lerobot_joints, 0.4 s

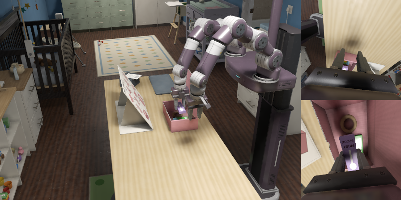R joints -28 58 8 81 0 33 -62, 473 36 111, -1 -1 -100, -100 1 1, 37. L joints 18 45 3 99 18 39 -118, 466 283 191, -1 -21 -98, 100 7 -2, 38. Torso joints 847. Base. Camera 876 1509 961, -14 -87 -47, -98 18 -4
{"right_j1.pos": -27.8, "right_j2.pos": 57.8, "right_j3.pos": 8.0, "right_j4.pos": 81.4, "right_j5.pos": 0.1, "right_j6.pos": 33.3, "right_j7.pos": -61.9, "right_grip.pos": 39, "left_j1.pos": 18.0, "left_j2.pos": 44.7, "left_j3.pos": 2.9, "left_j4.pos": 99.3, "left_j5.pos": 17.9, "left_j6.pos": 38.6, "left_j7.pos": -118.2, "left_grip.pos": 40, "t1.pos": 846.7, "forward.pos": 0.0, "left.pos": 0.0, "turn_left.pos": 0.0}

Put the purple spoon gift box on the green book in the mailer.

{"right_j1.pos": -27.9, "right_j2.pos": 57.7, "right_j3.pos": 8.0, "right_j4.pos": 81.4, "right_j5.pos": 0.1, "right_j6.pos": 33.3, "right_j7.pos": -61.8, "right_grip.pos": 32, "left_j1.pos": 18.2, "left_j2.pos": 44.7, "left_j3.pos": 2.9, "left_j4.pos": 99.3, "left_j5.pos": 18.0, "left_j6.pos": 38.6, "left_j7.pos": -118.5, "left_grip.pos": 40, "t1.pos": 846.8, "forward.pos": -3.3, "left.pos": 6.8, "turn_left.pos": -0.1}
